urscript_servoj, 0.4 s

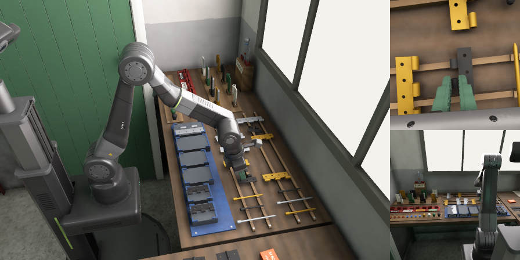R joints 6 32 90 2 41 -6, 577 -119 21, 29 -1 -96, -3 -100 0, 11. Torso joints 359. Base. Camera 279 -835 881, 13 76 -64, 98 -18 -2
servoj([0.1118, 0.5595, 1.5788, 0.0330, 0.7080, -0.1047])
rq_move(230)
set_torso([0.359])
set_base([0.000, 0.000, 0.0000])

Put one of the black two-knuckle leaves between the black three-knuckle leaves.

servoj([0.1132, 0.5390, 1.5700, 0.0341, 0.7379, -0.1056])
rq_move(254)
